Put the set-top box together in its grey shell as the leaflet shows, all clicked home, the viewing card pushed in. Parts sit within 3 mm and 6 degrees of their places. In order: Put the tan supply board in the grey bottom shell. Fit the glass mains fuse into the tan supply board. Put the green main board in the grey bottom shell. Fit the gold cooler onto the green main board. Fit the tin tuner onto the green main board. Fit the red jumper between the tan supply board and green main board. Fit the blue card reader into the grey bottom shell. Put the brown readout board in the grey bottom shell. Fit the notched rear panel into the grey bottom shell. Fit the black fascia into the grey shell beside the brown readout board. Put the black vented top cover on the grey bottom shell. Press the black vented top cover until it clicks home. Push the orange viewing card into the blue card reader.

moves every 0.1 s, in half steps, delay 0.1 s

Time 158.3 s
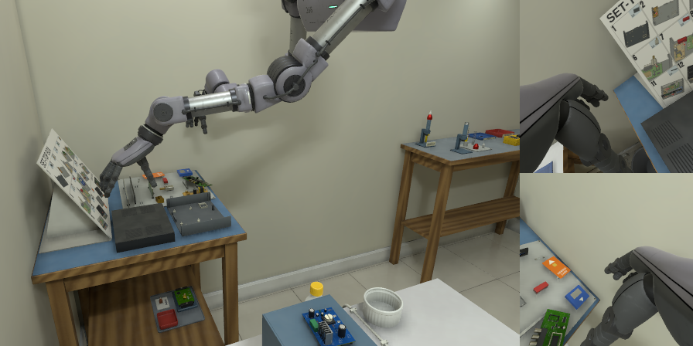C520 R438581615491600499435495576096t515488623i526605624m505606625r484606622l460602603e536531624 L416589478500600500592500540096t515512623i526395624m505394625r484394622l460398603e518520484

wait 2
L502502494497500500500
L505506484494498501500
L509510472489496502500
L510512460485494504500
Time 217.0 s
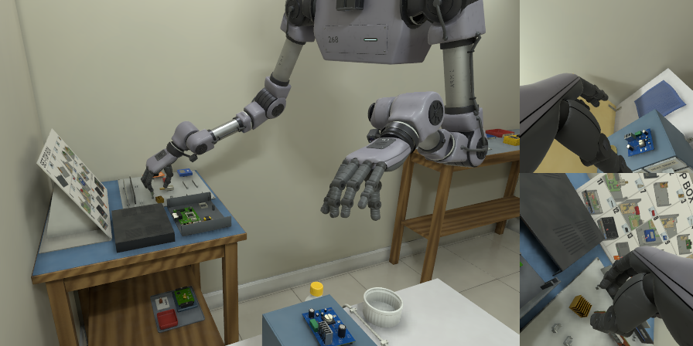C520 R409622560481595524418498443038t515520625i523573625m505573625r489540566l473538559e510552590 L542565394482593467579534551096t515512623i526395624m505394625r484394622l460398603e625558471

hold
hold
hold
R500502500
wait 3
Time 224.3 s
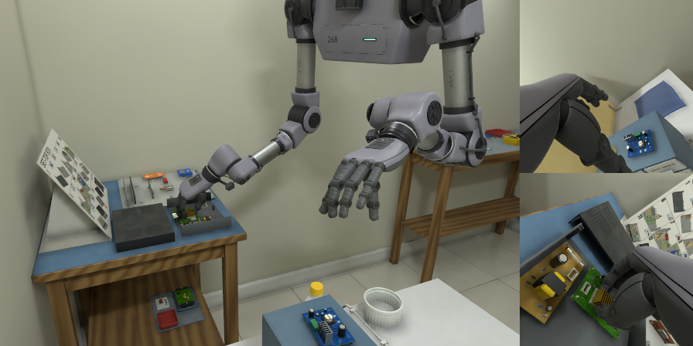C520 R444632529483594528411497455015t514533624i522562624m505563624r488543556l472540551e539561566 L541565394482593467579534551096t515512623i526395624m505394625r484394622l460398603e625558471

Ri500501500m500500499
Rt500500499m500501500
R502502501t500500499i500502501
R502498501t500498499i500504500m500502500
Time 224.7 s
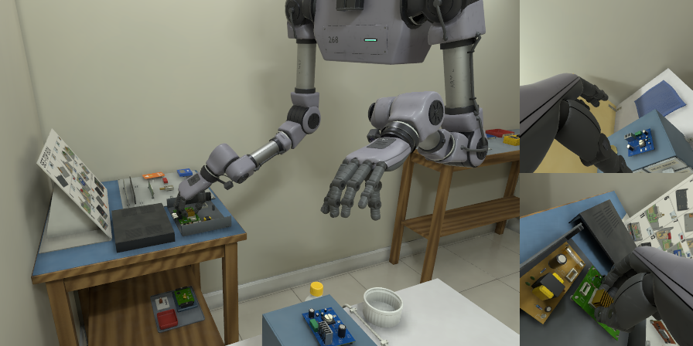C520 R444632529485595529411499455019t513530624i522562624m505565625r488543556l472540551e538561565 L542565394482593467579534551096t515512623i526395624m505394625r484394622l460398603e625559471

R500492503t500497500i501506501m500504500
R499478502t500497500i501506500
R500464500t500498500i500502500m500501500
R500456500t501498501r500498504l500499503
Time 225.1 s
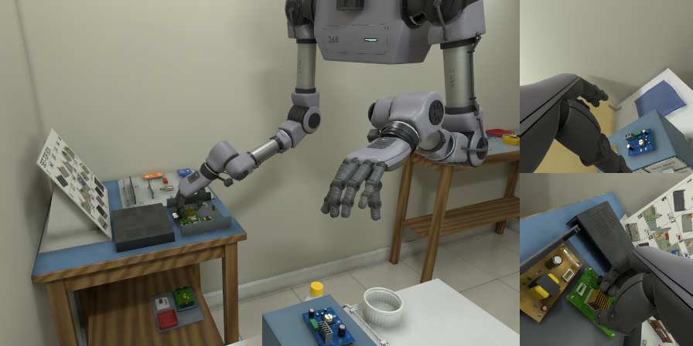C520 R444629529485595529411500455026t513527623i522568625m505569625r488543556l472540551e539561566 L542565394482593467579534551096t515512623i526395624m505394625r484394622l460398603e625558471

R499456502499502502500r500497506l500499504
R491468516490510507500i500499501r500497507l500499504
R486482532480520513500m500500501r500499506l500499505
R482490544475526516500t501500500r500500504l500499504
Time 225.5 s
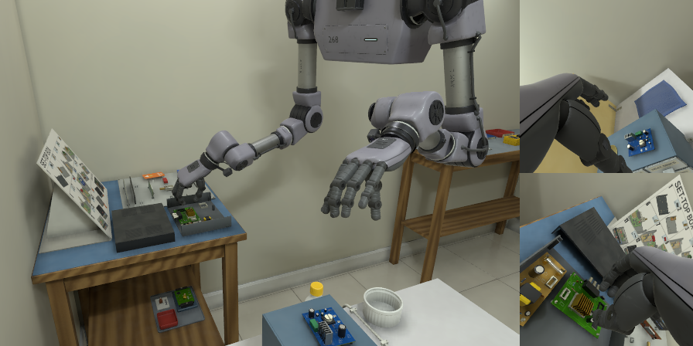C520 R443621530483595525409495459027t514526624i522568625m505568625r489540562l473539555e541560568 L542565393482593467579534551096t515512623i526395624m505394625r484394622l460398603e625558471

R482492541475526516500t501498500i500502500m500502500l500499504
R482492541475526516500t501495500i501505500m500505500r500500501
R480494543476528515500t500495500
R479494544476530515500
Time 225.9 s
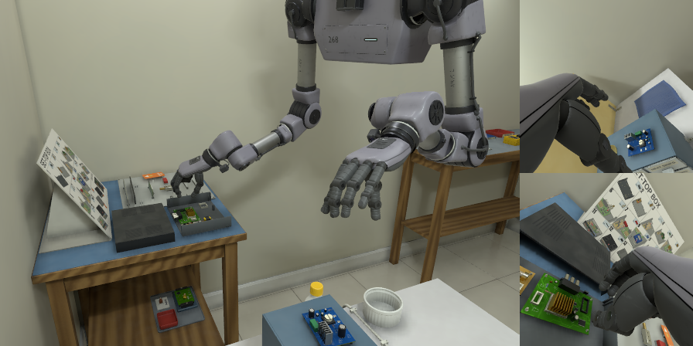C520 R439619539476596512405479479033t515523624i523571625m505571625r489540565l473538559e541559578 L542565393482593467579534551096t515512623i526395624m505394625r484394622l460398603e625558471

R479494544478530513500
R478494546480532513500
R477496548483534510500
R477496548483536510500
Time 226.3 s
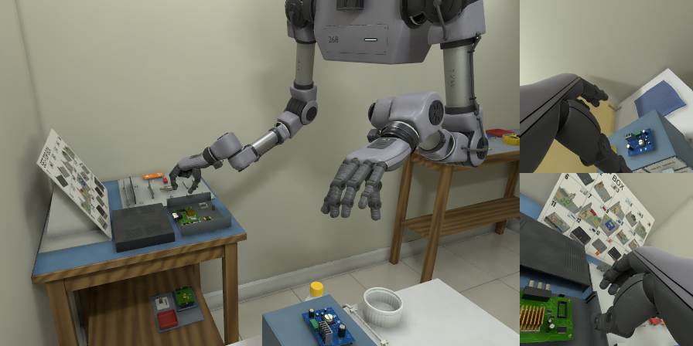C520 R434618548469595504405469505037t515521624i523573626m505573625r489540566l473538559e539557586 L542565394482593467579534551096t515512623i526395624m505394625r484394622l460398603e625558471

R476496549484536508500
R474498551486538505500
R474500548489538502500
R472502547491538498500
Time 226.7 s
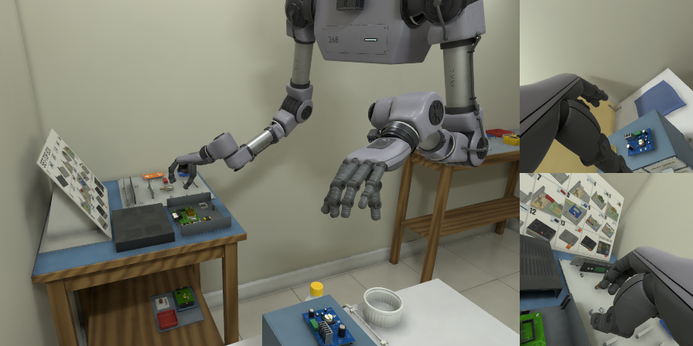C520 R429618559465594502412467533037t515521624i523573626m505573625r489540566l473538559e535556589 L542565394482593467579534551096t515512623i526395624m505394625r484394622l460398603e625558471

R474502548492538497500
R473504550493538492500
R472504547494538491500
R472506547494538488500
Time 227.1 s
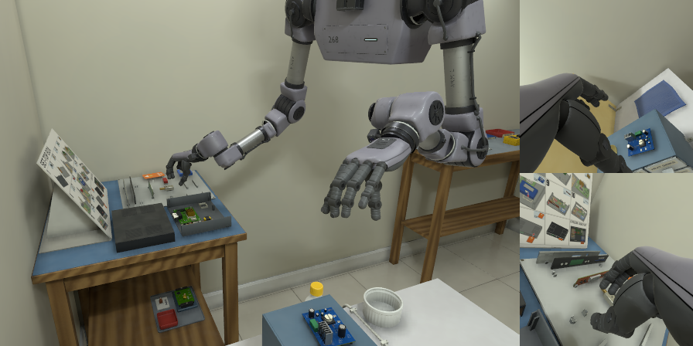C520 R423618569469595505423472557037t515521624i523573626m505573625r489540566l473538559e528556589 L542565394482593467579534551096t515512623i526395624m505394625r484394622l460398603e625558471

R474506545492538487500
R474506545492536484500
R472508544493534482500
R473508542494534481500
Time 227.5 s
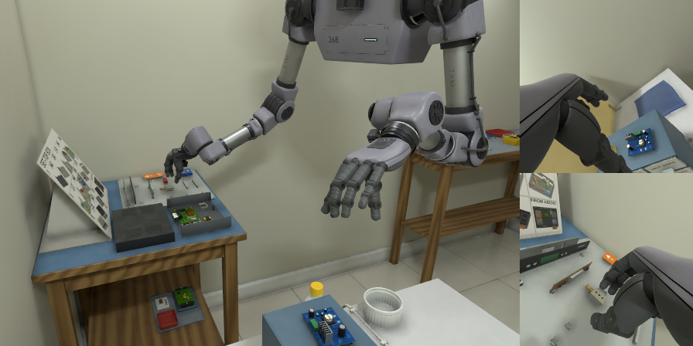C520 R418620578480598506438483577037t515521624i523573626m505573625r489540566l473538559e518555587 L542565394482593467579534551096t515512623i526395624m505394625r484394622l460398603e625558471

R475508544494534478500
R473508542494534478500
R474508541493532480500
R485504524495520486500
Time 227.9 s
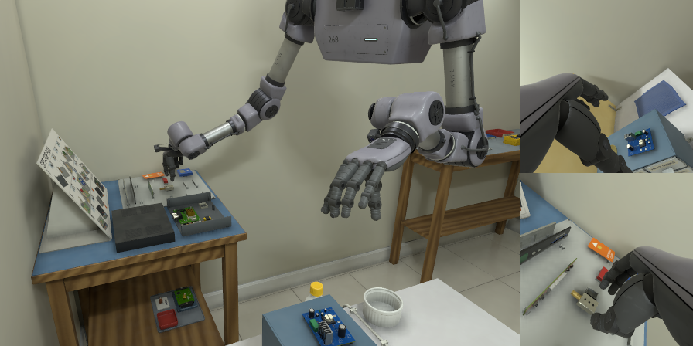C520 R414622587496600504457495590037t515521624i523573626m505573625r489540566l473538559e504552584 L542565394482593467579534551096t515512623i526395624m505394625r484394622l460398603e625558471

hold
hold
hold
R494520498
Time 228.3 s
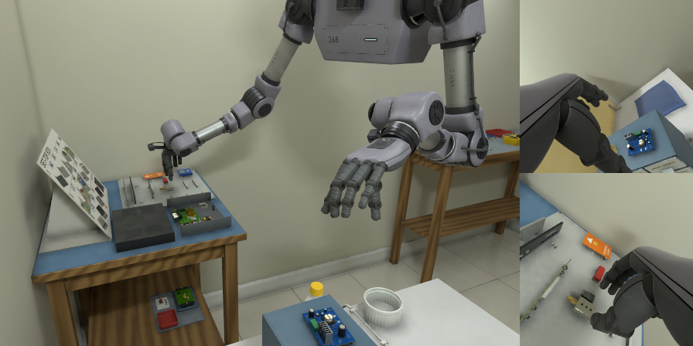C520 R413622589501600502463498593037t515521624i523573626m505573625r489540566l473538559e499550582 L542565394482593467579534551096t515512623i526395624m505394625r484394622l460398603e625558471

R491540496500500503500
R493550492
R495544496t500502500i500498500m500498500
R497532500t500506500i499494500m500495500
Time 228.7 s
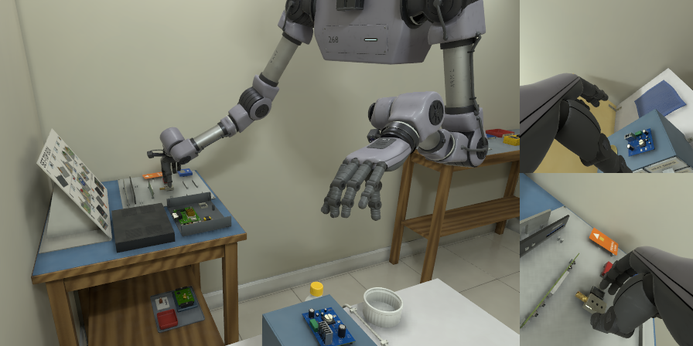C520 R411630588500600502463498593037t515521624i523573626m505573625r489540566l473538559e496550577 L542565393482593467579534551096t515512623i526395624m505394625r484394622l460398603e625558471

R500518500m500495500
R500508500t500505500i499494500m500495500
Rt500504500i499494500m500495500
R498500499t500504500i500499500m500495500
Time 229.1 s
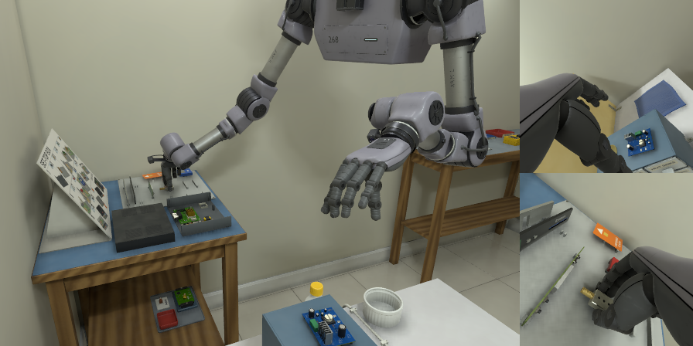C520 R411633589500600503463498593025t515527624i522567626m505567625r489540566l473538559e494550573 L542565394482593467579534551096t515512623i526395624m505394625r484394622l460398603e625558471

Rt500504500m500495500
Rt500504500m500495500
Rt500504499i500494499m500498499
Rt501513496i499489497m500494497r500500498l500500498
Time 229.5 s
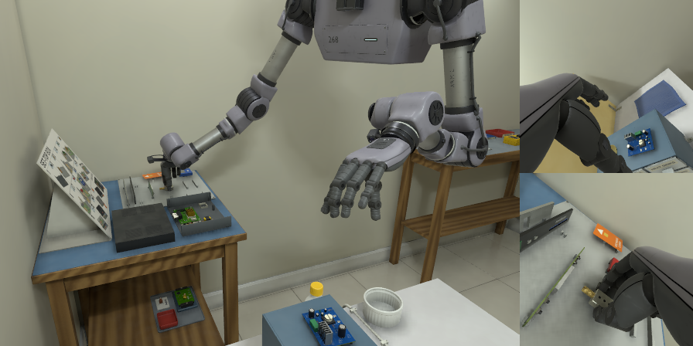C520 R411633588500600503463497593021t515529625i522567626m505563626r489540566l473538559e494550573 L542565394482593467579534551096t515512623i526395624m505394625r484394622l460398603e625558471

Rt502522492i499485496m500490495r500500497
Rt502523491i499485495m500488494l500500497
Rt502524491m500487494r500500497
Ri499486496r500500497l500500498
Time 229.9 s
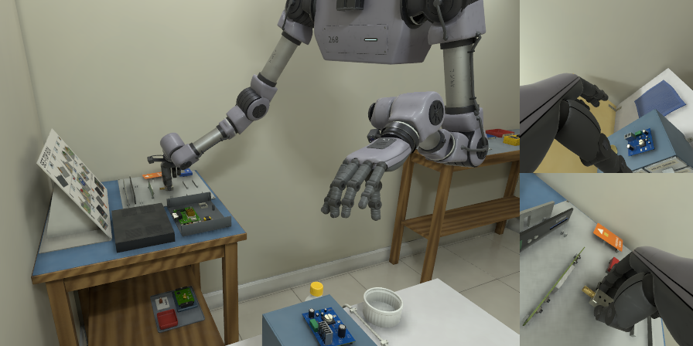C520 R411633588500600502463498593017t515532624i522563625m505563625r489540563l473538557e494550572 L542565394482593467579534551096t515512623i526395624m505394625r484394622l460398603e625558471

Rm500488495l500500498
Rr500500497l500500498
R500494500
R502484501t503523491r500501497l500501498
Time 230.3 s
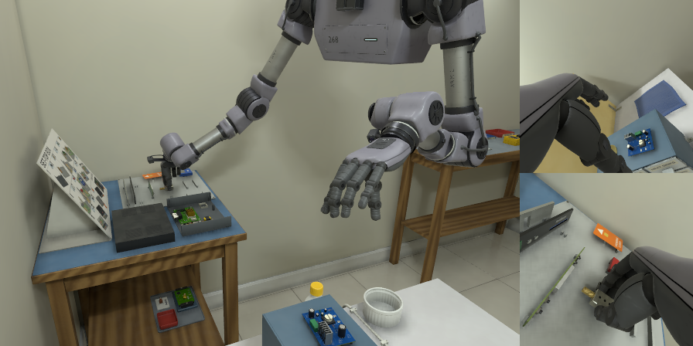C520 R411633588500600502463498593017t514531624i522563626m505562625r489540559l473538554e494550573 L542565394482593467579534551096t515512623i526395624m505394625r484394622l460398603e625558471

R502464501
R501450498
R506442485500498500500r500501499l500501498
R515444466
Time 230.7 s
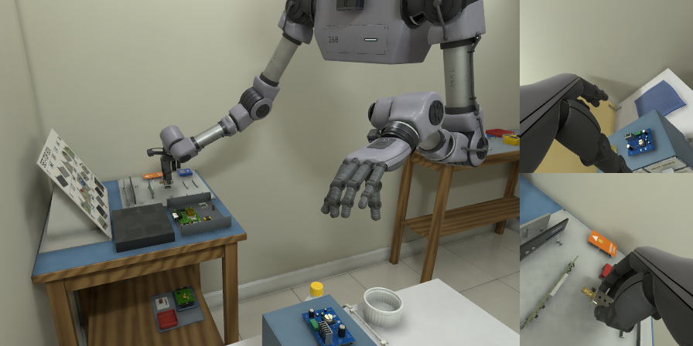C520 R411625588499600503463497593016t514531624i522563626m505562625r488541557l473539553e497550578 L542565394482593467579534551096t515512623i526395624m505394625r484394622l460398603e625558471

R530458437500498500500
R539474412500496500500t504523491r500501499l500501499
R546486395
R546494395498496499500
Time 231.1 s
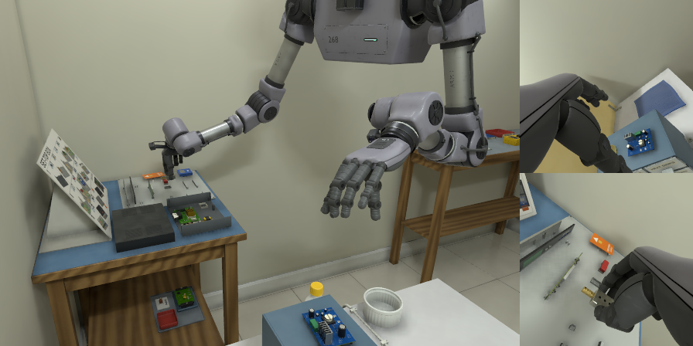C520 R418617574499600503460497592016t515531624i522563626m505562625r488542556l472540551e503553578 L542565394482593467579534551096t515512623i526395624m505394625r484394622l460398603e625558471

R545500396
R545508396500496500500
R546516395500496500500
R545524404500496500500
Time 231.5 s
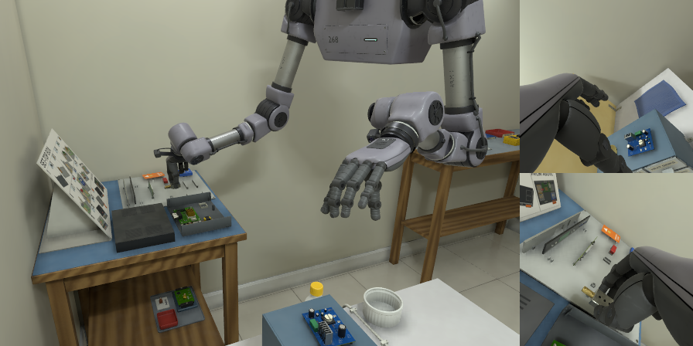C520 R427618552499600503458497591016t515531624i522563626m505562625r488543556l472540551e511558564 L542565394482593467579534551096t515512623i526395624m505394625r484394622l460398603e625558471

R532536427
R520548453
R510536480
R504512495497498500500
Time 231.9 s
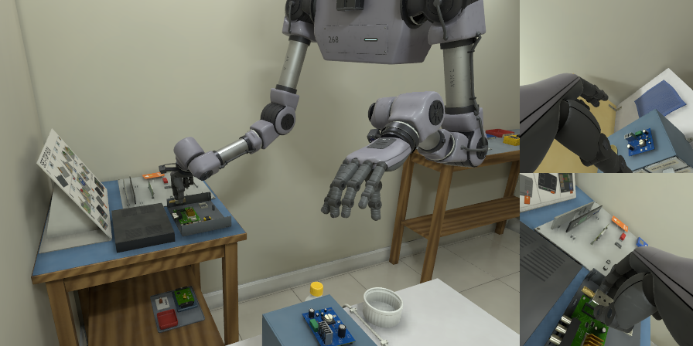C520 R433625538499600503457497590016t515531624i522563626m505562625r488543556l472540551e515558551 L542565393482593467579534551096t515512623i526395624m505394625r484394622l460398603e625558471

hold
hold
hold
hold
R500512500503498502500
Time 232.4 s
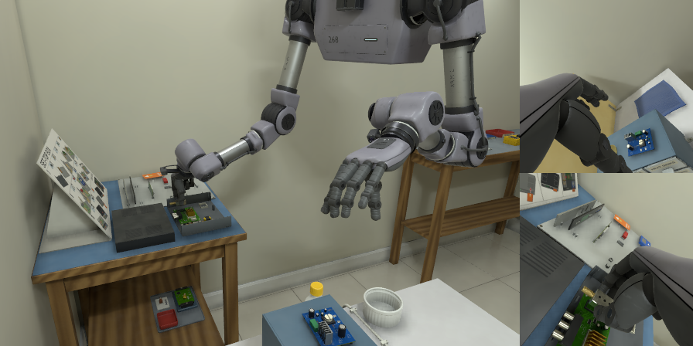C520 R433626538499600502456498590016t515531624i522563626m505562625r488543556l472540551e516558551 L542565394482593467579534551096t515512623i526395624m505394625r484394622l460398603e625558471

R500522497506496502500
R500524497504496501500
R500516500502498501500
R499512502
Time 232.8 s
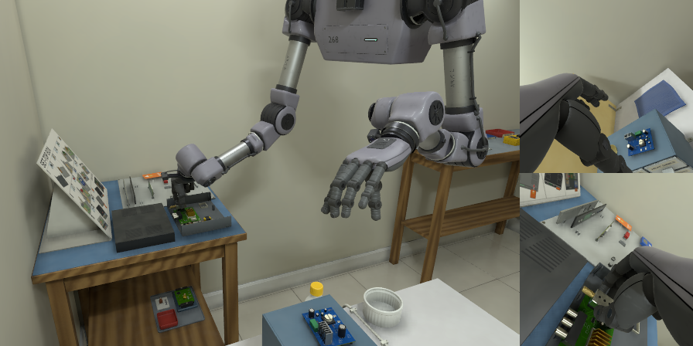C520 R433629538498600504455495589016t515531624i522563626m505562625r488543556l472540551e515558549 L542565393482593467579534551096t515512623i526395624m505394625r484394622l460398603e625558471

R500510500
hold
R500502500
hold
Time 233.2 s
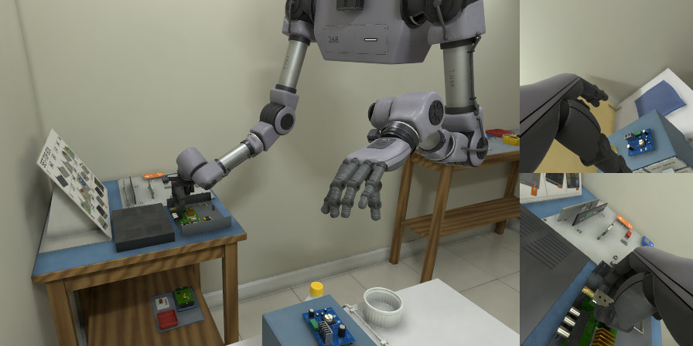C520 R433631538497600504454495589016t515531624i522563626m505562625r488543556l472540551e515558549 L542565394482593467579534551096t515512623i526395624m505394625r484394622l460398603e625558471

hold
R504508501t504535484i498480492m500483492l500500501
R507512500t505542477i498476489m500479489
R510518500t506543476i498475489m500478489
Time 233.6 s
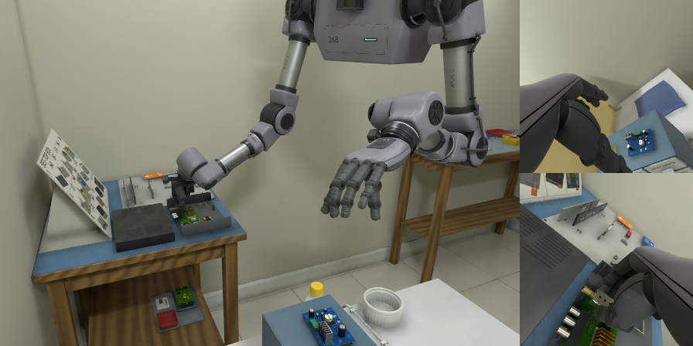C520 R433631538497600504454495589016t515532624i522563625m505562625r488543556l472540551e515558549 L542565394482593467579534551096t515512623i526395624m505394625r484394622l460398603e625558471

R514522501
R516526502t507543476i498475489m500477488l500500499
R520532503
R523538502
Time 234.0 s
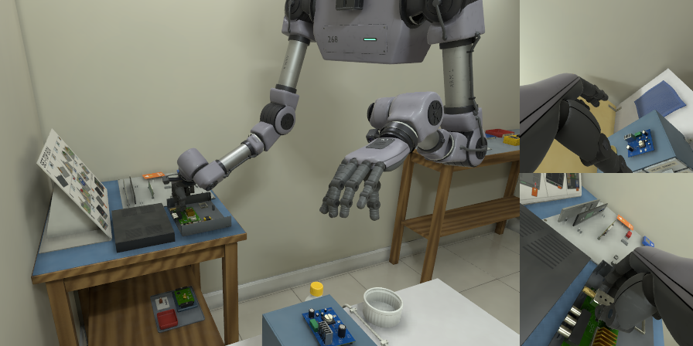C520 R433632538496600504454494589015t514532623i522562625m505562625r488543556l472540551e516558549 L541565394482593467579534551096t515512623i526395624m505394625r484394622l460398603e625558471

R525540504
R525540504499498494500
hold
R526540502499500494500
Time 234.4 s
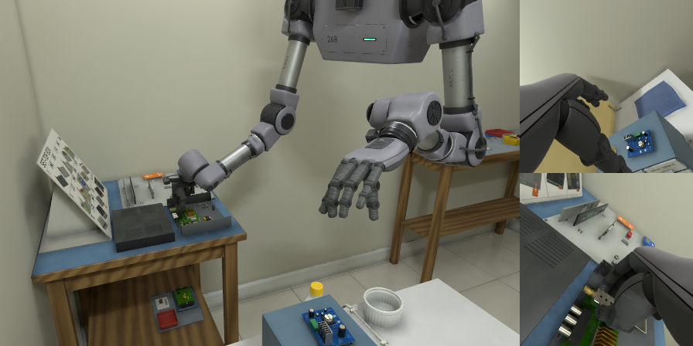C520 R433632538495600505454494588015t514532623i522562625m505562624r488543556l472540550e516558549 L541565394482593467579534551096t515512623i526395624m505394625r484394622l460398603e625558471

hold
hold
R513520502t505534484i498481492m500483492
R503506500t501512496i499493498m500494498
R500504500t500499500i500501500m500499500
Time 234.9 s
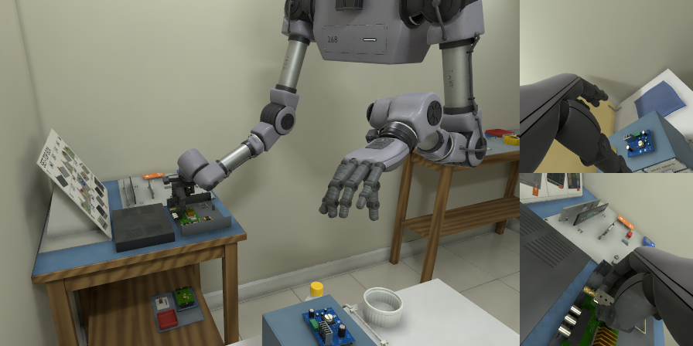C520 R433632538496600504454494588016t514532623i522562625m505562624r488543556l472540550e516558549 L541565394482593467579534551096t515512623i526395624m505394625r484394622l460398603e625558471

Rm500501500
Ri500501500
Rt500501500i500501500m500501500
Rt500498500i500502500m500502500
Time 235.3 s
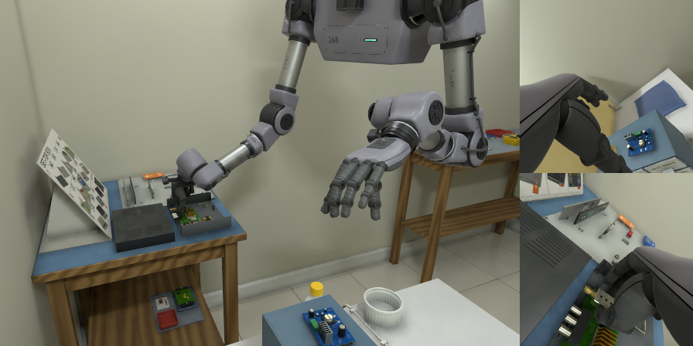C520 R433632538497600504454495589020t514529624i522565625m505564625r488543556l472540550e515558549 L542565394482593467579534551096t515512623i526395624m505394625r484394622l460398603e625559471

R501500498t500493500i501506500m500507500r500499503l500499502
R501496498t501491500i501507500m500509500r500498506l500499504
R500488500t501495501i500505500m500506501r500498508l500499504
R499476502m500501501l500499505
R499464502r500500504l500499504
